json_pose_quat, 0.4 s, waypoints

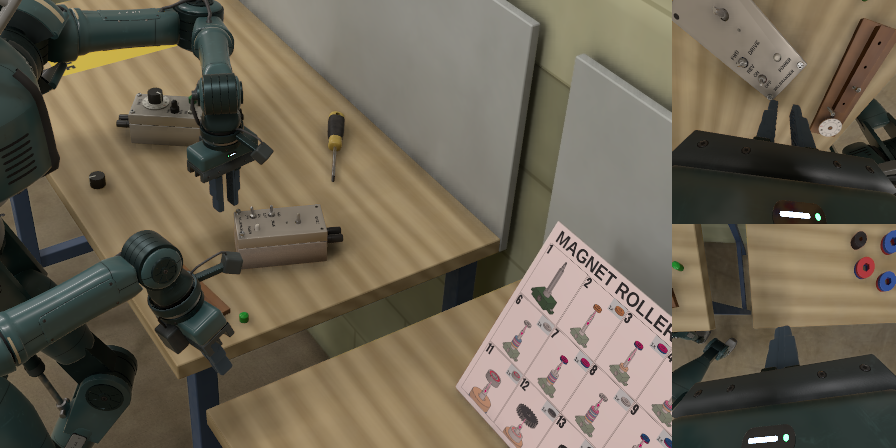R 466 -315 146, 36 9 -93, 71 -67 21, 0. L 404 96 104, 0 0 -100, -71 -71 0, 18. Base. Camera 687 -1362 1247, -5 78 -63, 100 8 2
{"right": {"position": [0.466, -0.315, 0.146], "rotation": [0.033, 0.896, 0.403, 0.184], "gripper": 0.000}, "left": {"position": [0.404, 0.096, 0.104], "rotation": [0.000, -0.924, 0.384, 0.000], "gripper": 0.018}, "base": [0.000, 0.000, 0.000]}

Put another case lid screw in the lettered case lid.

{"right": {"position": [0.465, -0.315, 0.146], "rotation": [0.032, 0.896, 0.403, 0.185]}, "left": {"position": [0.328, 0.045, 0.077], "rotation": [0.000, -0.924, 0.384, 0.002], "gripper": 0.019}}
